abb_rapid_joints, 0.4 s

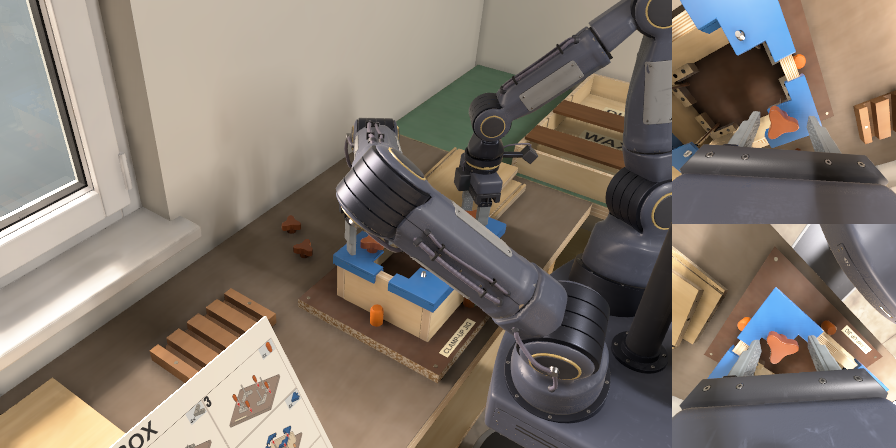R joints -48 21 -24 121 -13 49 169, 338 -90 143, 0 0 -100, -71 70 0, 68. L joints 13 43 48 98 -51 73 -154, 458 94 140, 0 0 -100, 48 88 0, 68. Torso joints 464. Base. Camera -67 907 908, 48 -64 -60, -80 -60 1
T_ROB_R: MoveAbsJ [-48.5,21.2,-24.2,120.9,-12.6,48.7,168.8], vmax, fine, tool0;
T_ROB_R: g_MoveTo 67.8;
T_ROB_L: MoveAbsJ [13.4,43.1,48.3,97.6,-51.3,72.9,-154.2], vmax, fine, tool0;
T_ROB_L: g_MoveTo 67.8;
Set_torso [463.8];
Set_base [0.0,0.0,0.0];

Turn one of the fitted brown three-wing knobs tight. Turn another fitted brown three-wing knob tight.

T_ROB_R: MoveAbsJ [-40.3,19.8,-14.9,121.4,-17.3,49.7,126.7], vmax, fine, tool0;
T_ROB_L: MoveAbsJ [8.0,39.0,39.0,98.9,-45.6,67.6,-111.9], vmax, fine, tool0;
